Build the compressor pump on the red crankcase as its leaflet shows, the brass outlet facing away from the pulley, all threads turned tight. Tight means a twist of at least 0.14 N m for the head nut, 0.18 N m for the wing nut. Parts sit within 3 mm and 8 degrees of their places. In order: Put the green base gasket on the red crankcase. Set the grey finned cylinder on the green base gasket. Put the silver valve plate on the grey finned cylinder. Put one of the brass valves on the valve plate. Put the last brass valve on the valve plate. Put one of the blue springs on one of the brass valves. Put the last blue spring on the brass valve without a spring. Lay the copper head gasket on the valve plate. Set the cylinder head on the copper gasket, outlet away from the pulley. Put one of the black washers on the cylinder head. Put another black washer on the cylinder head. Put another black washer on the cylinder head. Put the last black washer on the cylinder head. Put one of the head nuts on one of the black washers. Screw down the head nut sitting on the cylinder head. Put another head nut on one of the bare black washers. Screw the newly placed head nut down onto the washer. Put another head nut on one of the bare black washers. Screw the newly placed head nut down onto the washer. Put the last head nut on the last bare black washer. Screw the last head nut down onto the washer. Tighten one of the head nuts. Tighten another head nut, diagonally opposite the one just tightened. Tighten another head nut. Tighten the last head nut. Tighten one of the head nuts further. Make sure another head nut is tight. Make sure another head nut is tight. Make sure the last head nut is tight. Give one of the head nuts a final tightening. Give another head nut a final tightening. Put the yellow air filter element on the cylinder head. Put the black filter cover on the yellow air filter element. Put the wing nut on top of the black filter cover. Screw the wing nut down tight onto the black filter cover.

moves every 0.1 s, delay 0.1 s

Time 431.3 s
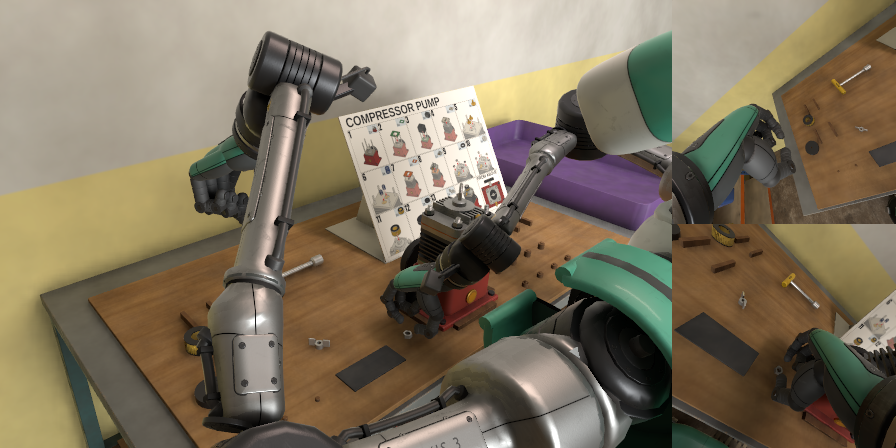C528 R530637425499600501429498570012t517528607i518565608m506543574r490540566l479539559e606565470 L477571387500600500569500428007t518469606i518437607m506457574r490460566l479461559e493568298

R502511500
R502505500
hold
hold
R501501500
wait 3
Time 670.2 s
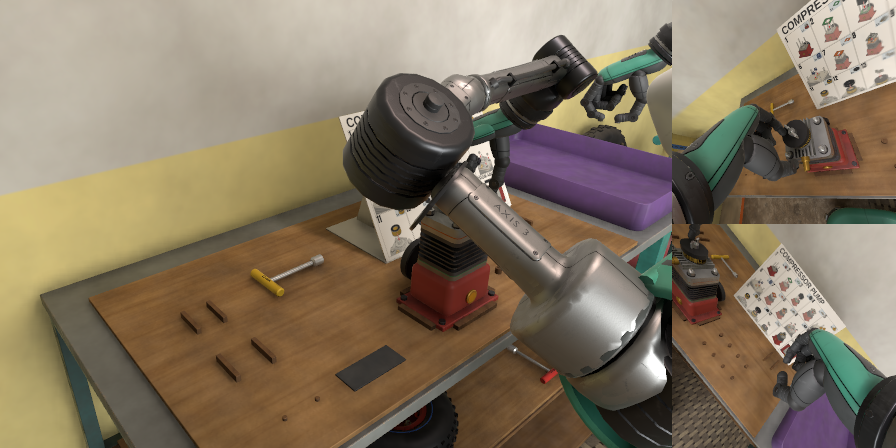C528 R625570492500600500412500548006t517532606i518562608m506544574r490540566l479539559e712572453 L554582443501600499583499445027t515482625i515424625m507457574r490460566l479461559e519537367

L506500494
L506500502
L502501508
L498501510
L497501510e497501497
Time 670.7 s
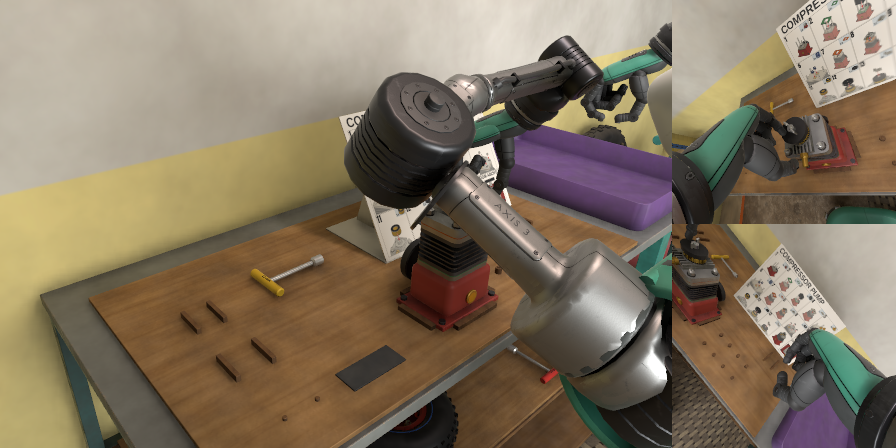C528 R625570492500600500412500548006t517532606i518562608m506544574r490540566l479539559e712572453 L555582444500600499583499445027t515482625i515424625m507457574r490460566l479461559e520537368

L499500510
L503500510
L506501510
L509501509i501498501
L511501507
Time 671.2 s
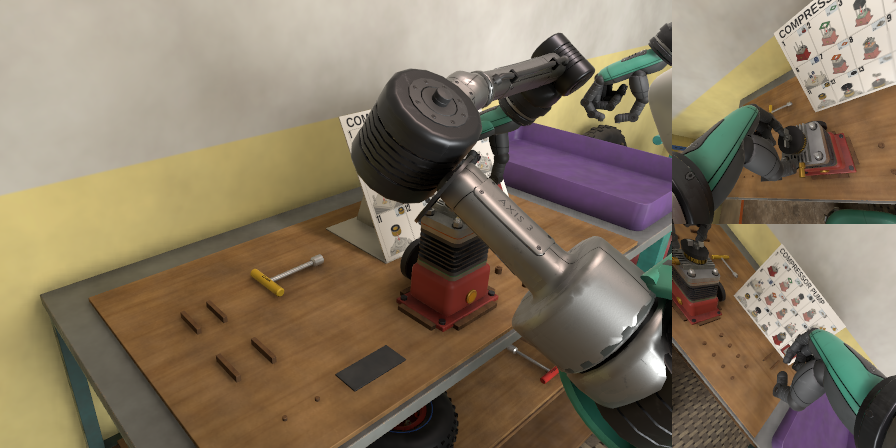C528 R625570492500600500412500548006t517532606i518562608m506544574r490540566l479539559e712572453 L555582448500600499584499445027t515482625i514423625m507457574r490460566l479461559e522536371

L513501504
L514501500
L513501496i501503499
L511501493
L508500490i501506499
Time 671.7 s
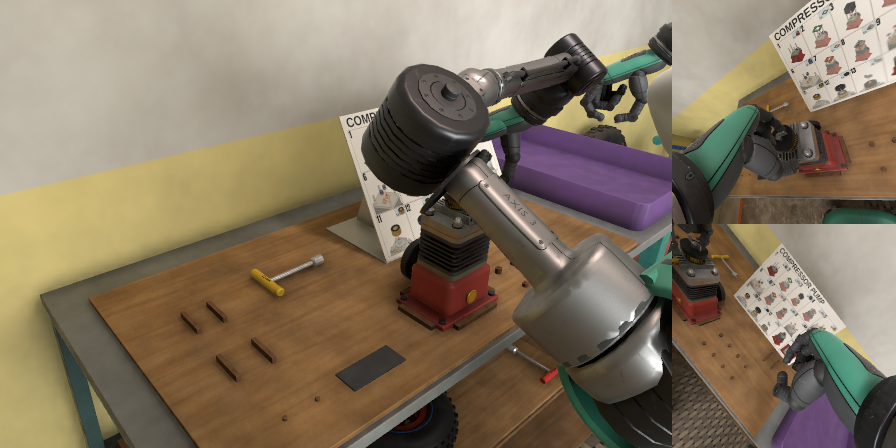C528 R625570492500600500412500548006t517532606i518562608m506544574r490540566l479539559e712572453 L560582448500600499583499445030t515482625i515419626m507457574r490460566l479461559e524536373

L506500489i500507500
L502500488i499509499
L498501487
L494501488i498507499
L491500491
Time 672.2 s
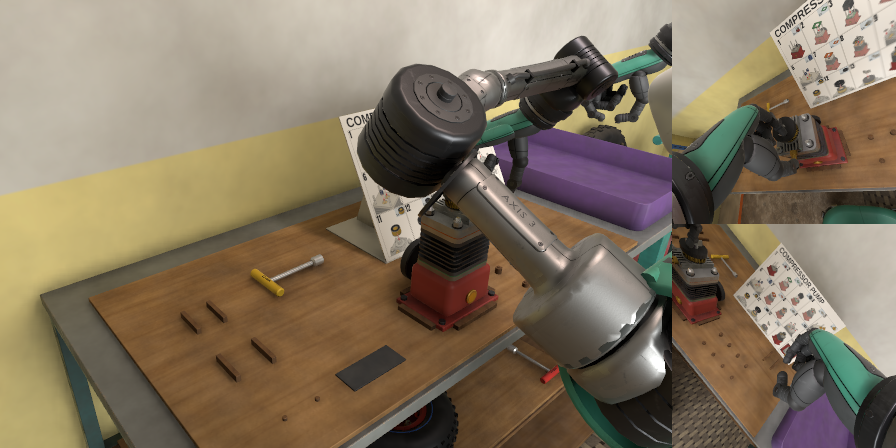C528 R625570492500600499412500548006t517532606i518562608m506544574r490540566l479539559e712572453 L560582444501600500583499444025t515482625i516428625m507457574r490460566l479461559e522536370

L490500496i499500500
L490501500i498497501
L491502504i498495501
L492502507i498494501e494502493
L494501509i499493501
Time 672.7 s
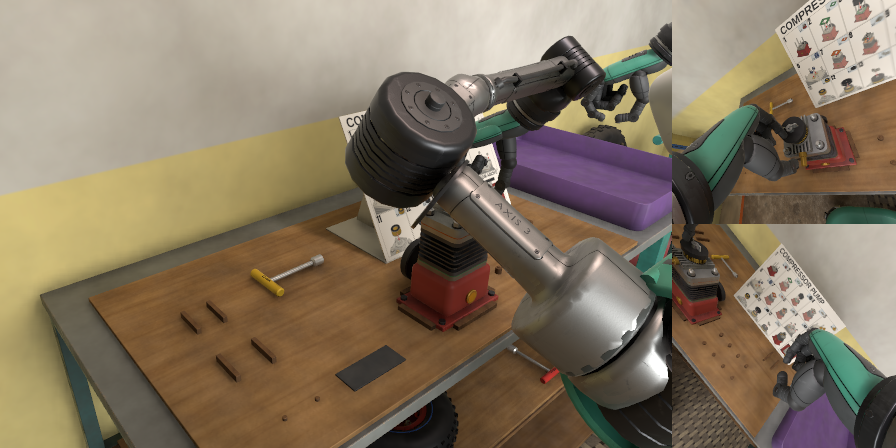C528 R625570492500600500412500548006t517532606i518562608m506544574r490540566l479539559e712572453 L556582444500600499583499444024t515482625i515430625m507457574r490460566l479461559e520537368

L497501510i499492501
L501501511i500492500
L505501511i500493500
L509501510
L511501507i501498500
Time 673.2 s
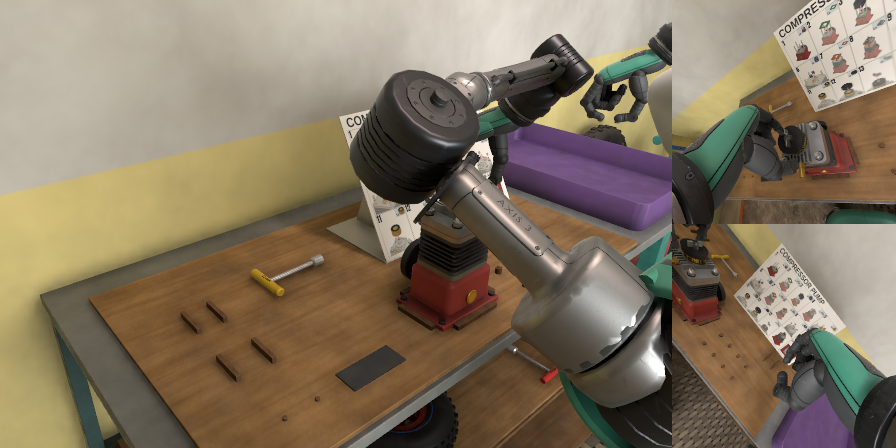C528 R625570492500600500412500548006t517532606i518562608m506544574r490540566l479539559e712572453 L555582448500600499583499445029t515482625i513420626m507457574r490460566l479461559e522537371

L513501504
L513500500i502502500
L513500497i502504500
L511500494i502506500
L509500491i502507500
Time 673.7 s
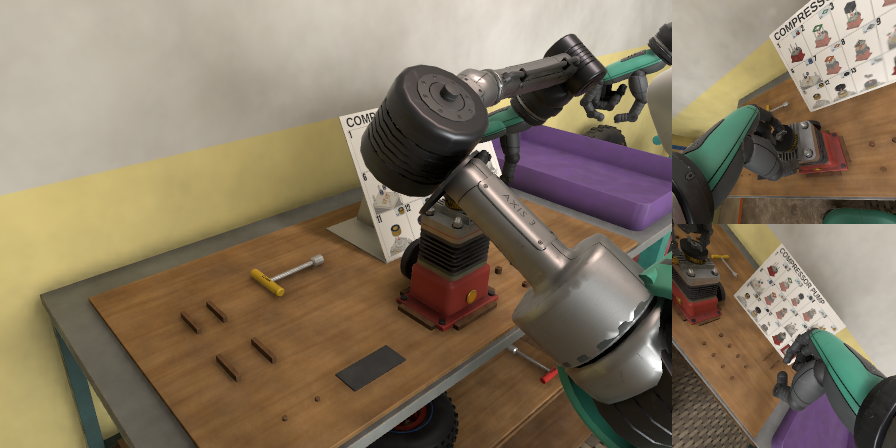C528 R625570492500600500412500548006t517532606i518562608m506544574r490540566l479539559e712572453 L560582448500600499583499445030t515482625i515417626m507457574r490460566l479461559e524536373

L506500489i501508499
L503501488i500510499
L498501488i499509499
L494500489i499507499
L492500491i499504500
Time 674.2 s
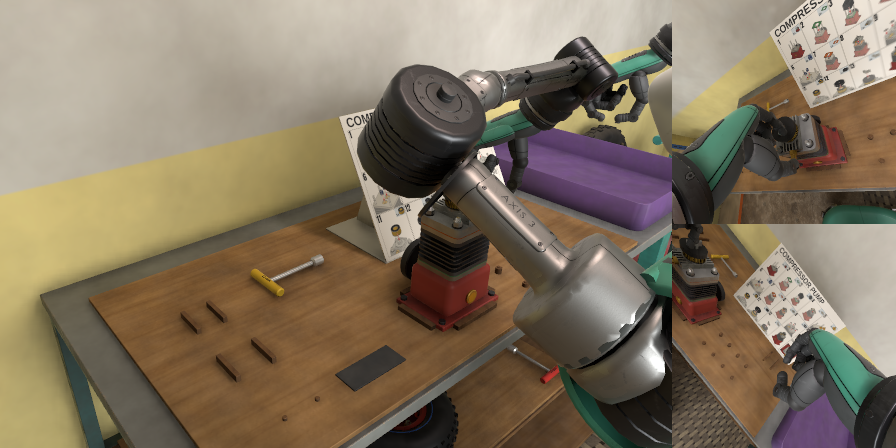C528 R625570492500600499412500548006t517532606i518562608m506544574r490540566l479539559e712572453 L561582444501600500583499444025t515482625i517427625m507457574r490460566l479461559e522536371

L491500495i498501500
L490501499i498498501
L490501503i498496501
L491501506i498494501e493502491
L494501509i498493500
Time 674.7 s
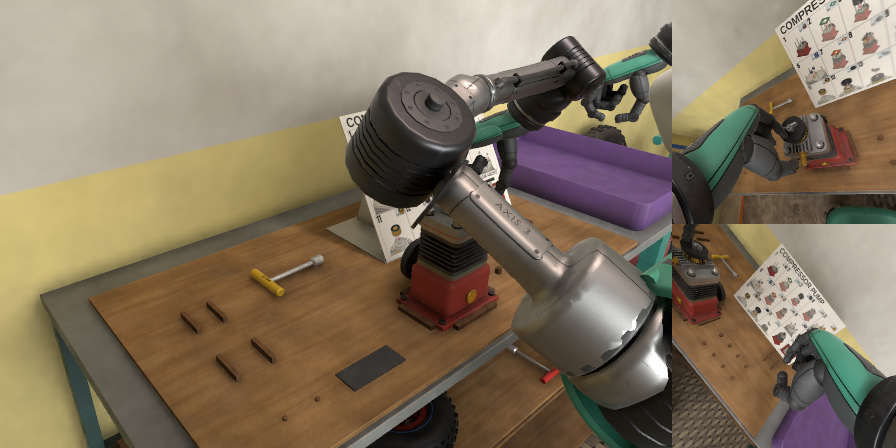C528 R625570492500600500412500548006t517532606i518562608m506544574r490540566l479539559e712572453 L556582443500600499583499444024t515482625i515430625m507457574r490460566l479461559e520537368

L496501510i498492500
L500501512i499491500
L504501511
L505501508i500494501
L503501503
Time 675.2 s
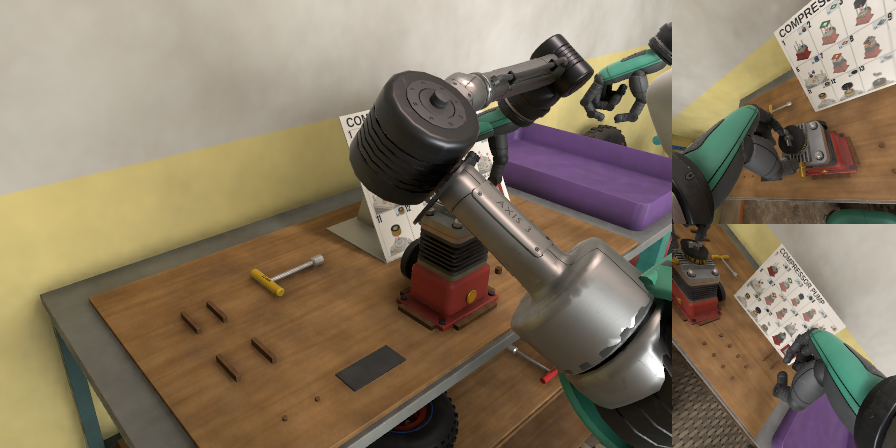C528 R625570492500600500412500548006t517532606i518562608m506544574r490540566l479539559e712572453 L555582448500600499584499445028t515482625i513421625m507457574r490460566l479461559e522537371

L500501499
L499501496i502501500
L499500497
Li501503500
Li500503500
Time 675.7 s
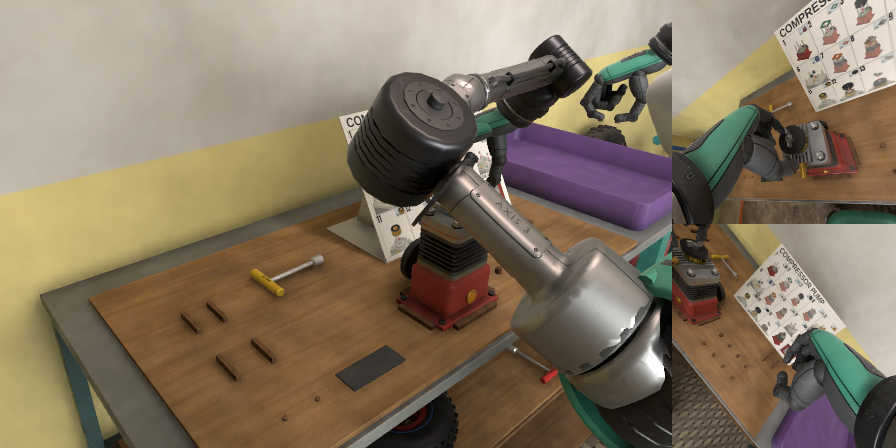C528 R625570492500600500412500548006t517532606i518562608m506544574r490540566l479539559e712572453 L554582447501600499583499445028t515482625i515421626m507457574r490460566l479461559e521537370

hold
hold
hold
L502495499t499497500i500504500
L503488500t499491500i500509500
L509478504501498501500t500488500i501513500
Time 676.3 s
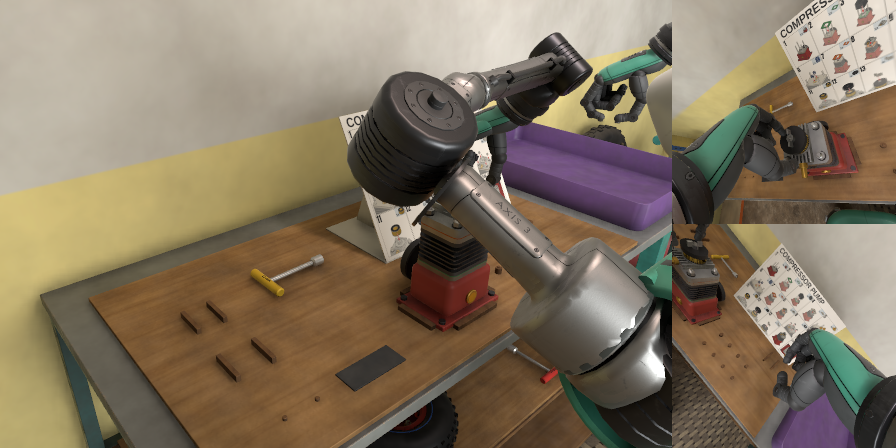C528 R625570492500600500412500548006t517532606i518562608m506544574r490540566l479539559e712572453 L554580447501600499583499445022t515479625i515427626m507457574r490460566l479461559e521536369

L518472510500496501500t501496499i501505499
L530472518500494500500t501484495i502517495m500500498r500499498l500500498e530481515
L539478524500492500500t500497500i500503500m499500500r500499500l500501500e541478519
L545488528501490501500t501492498i501508498m500500499r500500499l500500499e546486524
L546499528501489501500t502482494i503518493m500500497r500500497l500499498e545498529
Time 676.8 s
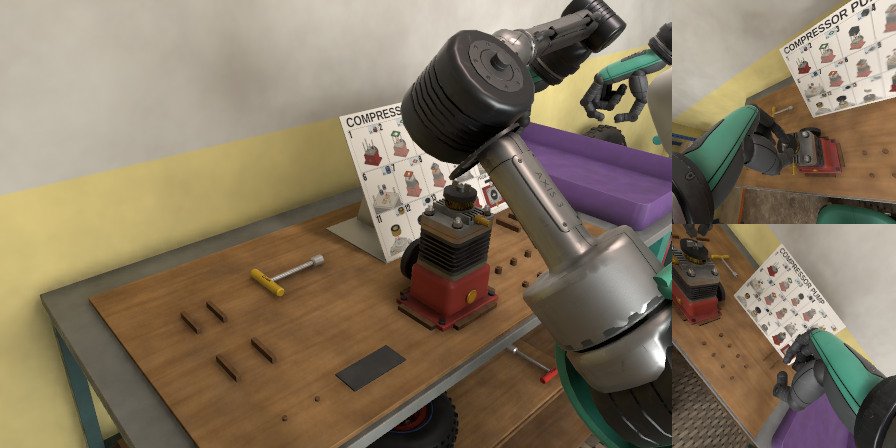C528 R625570492500600500412500548006t517532606i518562608m506544574r490540566l479539559e712572453 L568568456500600500589500455002t515466623i516441624m506457573r490459565l479461559e540528379

L541510526501490500500t500502501i499498501m500500501r500500501l500500501e538506527
L535515523501492500500t500496499i500503499m499500500r499500500l501500500
L525515516501495500500t499509503i498489503m500500502r500500502l500500502
L516510509501497500500m500500502l500500501
L508505504501498500500
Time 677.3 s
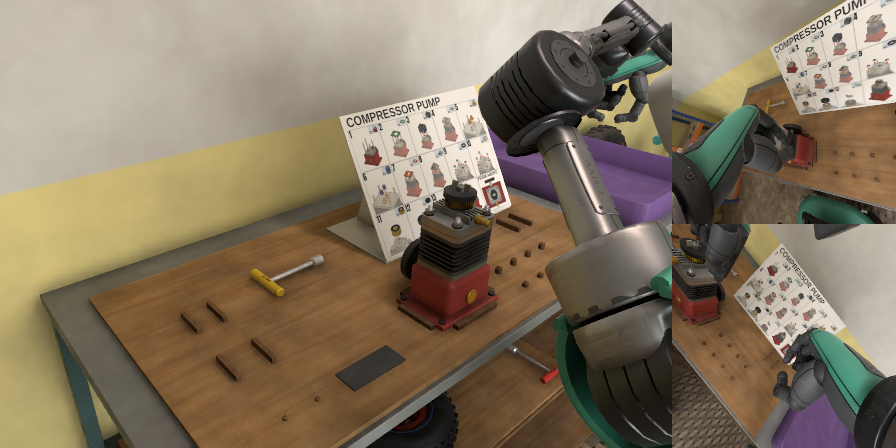C528 R625570492500600500412500548006t517532606i518562608m506544574r490540566l479539559e712572453 L583573466500600500594500466003t515466624i516440625m506457574r490460566l478461559e557532391

hold
hold
hold
B500499504
B500497515
B500493531
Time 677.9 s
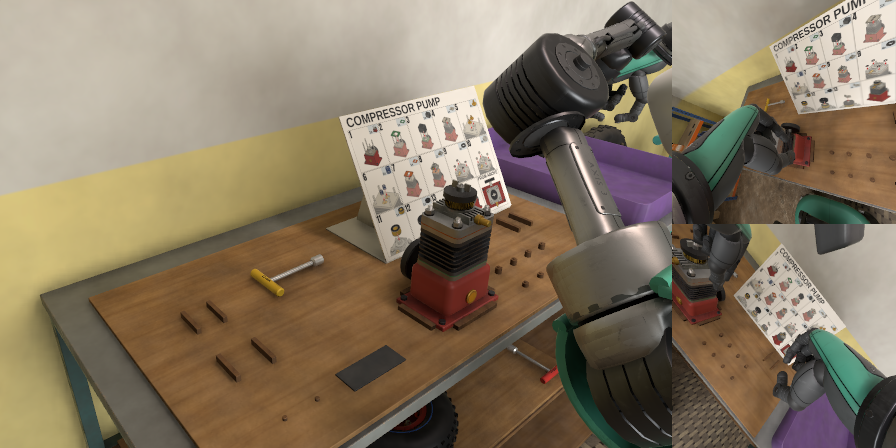C528 R624570492500600500412500547006t517532606i518562608m506544574r490540566l479539559e711572455 L583574466500600500595501468007t515469624i515437625m506457575r490460566l479461559e558532390

B499490547
B499487559
B500485568
B500484574
B500484575
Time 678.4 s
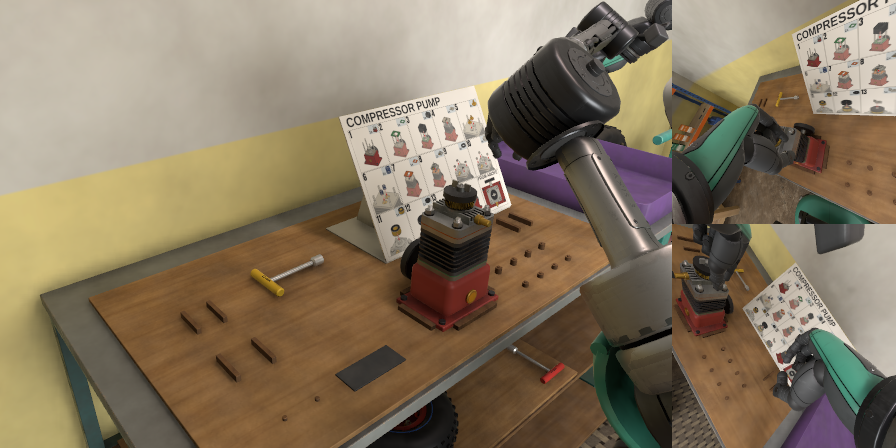C528 R603570494500600500404500530006t517532606i518562608m506544574r490540566l479539559e694572475 L568574460499600500599501486007t515469624i515437625m506457575r490460566l479461559e557532380

B499485571
B500486562
B499489550
B500492534
B499497517
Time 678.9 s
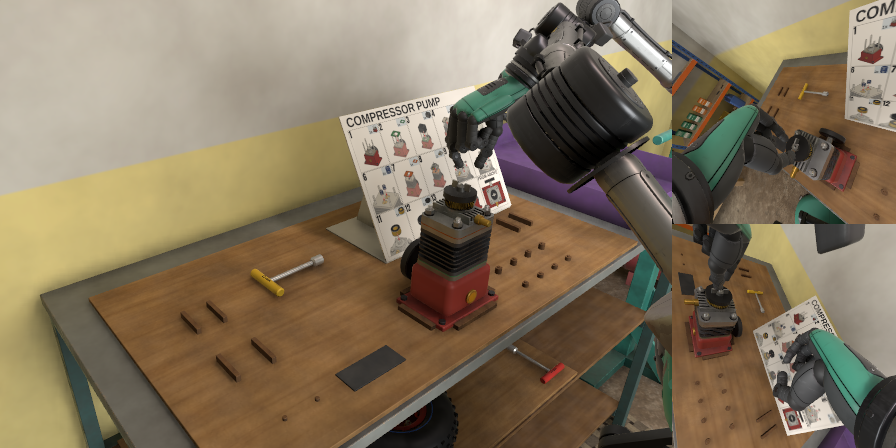C528 R579570490500600499400500508006t517532606i518562608m506544574r490540566l479539559e674572490 L552574450500600500600500508007t515469624i515437625m506457575r490460566l479461559e559532370

hold
hold
hold
hold
hold
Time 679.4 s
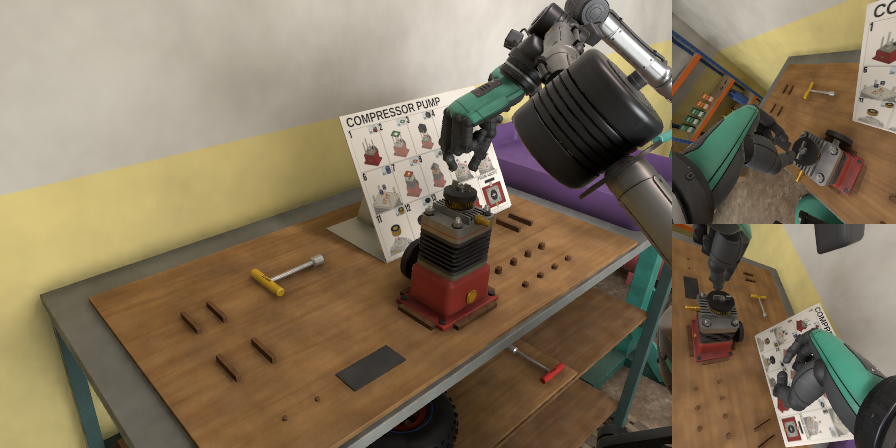C528 R578570489500600500400500507006t517532606i518562608m506544574r490540566l479539559e673572490 L551574449499600500600500510007t515469624i515437625m506457575r490460566l479461559e559532370

hold
hold
L503502502
L504504505500501500500
L503507505
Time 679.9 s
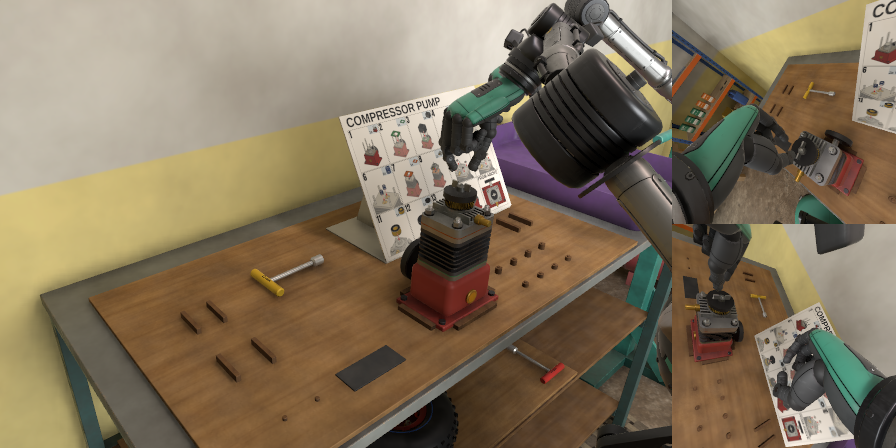C528 R578570489500600500400500507006t517532606i518562608m506544574r490540566l479539559e673572490 L551574449500600500600500510007t515469624i515437625m506457575r490460566l479461559e559532370

L502509503
hold
L501503500
hold
hold
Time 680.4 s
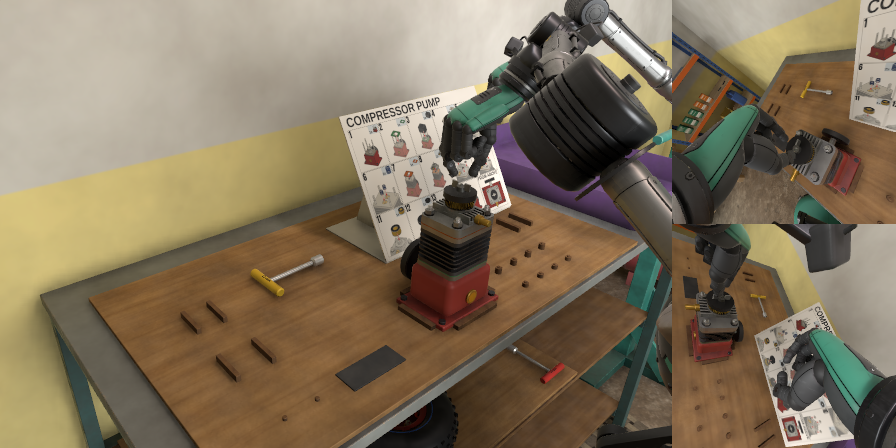C528 R578570490500600500400500507006t517532606i518562608m506544574r490540566l479539559e673572490 L552577450500600500600500509007t515469624i515437625m506457575r490460566l479461559e558533371

hold
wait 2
L501502502499502500500
L501505502499503499500
L501509502500504499500
L501511502500504500500
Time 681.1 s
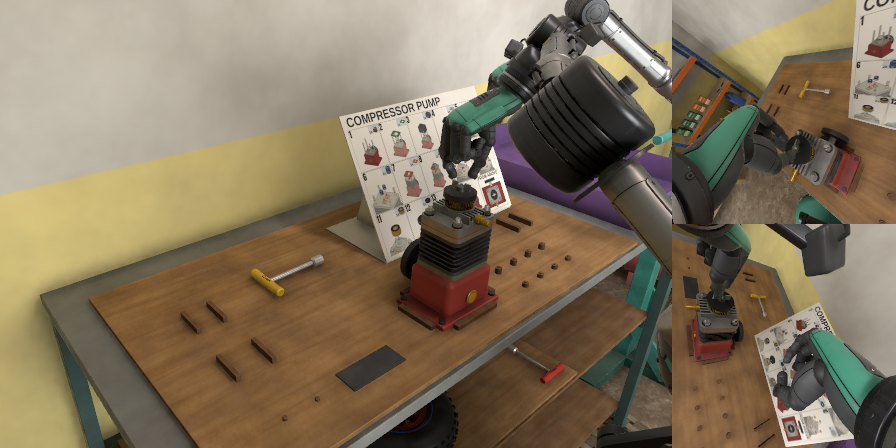C528 R578570490500600500400500507006t517532606i518562608m506544574r490540566l479539559e673572490 L552578450501600500600499505007t515469624i515437625m506457575r490460566l479461559e557534370

L502511501
L502509501
hold
hold
L501501501
